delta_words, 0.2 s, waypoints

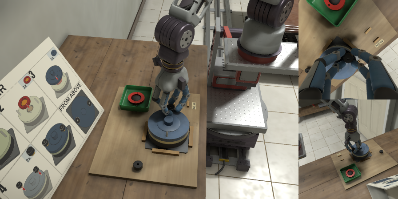R 63 631 662, 0 100 0, 83 0 55, 13, tips 19 -14 147, 18 15 147, -18 14 146, -18 -15 147. Base. Camera 720, 0 67 74, 100 0 0

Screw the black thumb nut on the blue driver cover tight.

R right 0 ccw 1 open 1t500499500i500500500m500500500r500500500
